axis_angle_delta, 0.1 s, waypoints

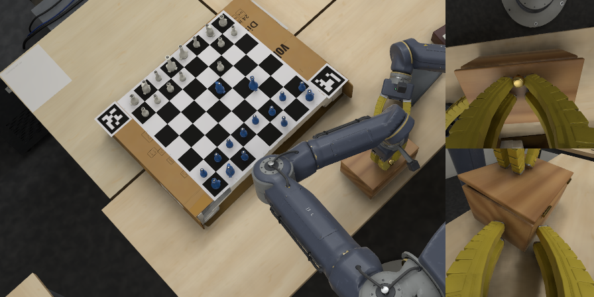R 489 -175 771, -58 71 -40, 77 64 0, 47. L 402 -95 834, -3 -1 -100, -14 99 0, 13. Camera -48 486 2653, 38 -11 -92, -54 -83 -13

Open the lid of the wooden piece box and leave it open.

right position: 0.0 0.1 0.0; rotation: -0.61 -0.78 0.15 0.3; gripper: 4.6
left position: 0.3 0.0 0.8; rotation: 0.31 -0.95 0.03 0.7; gripper: 1.0
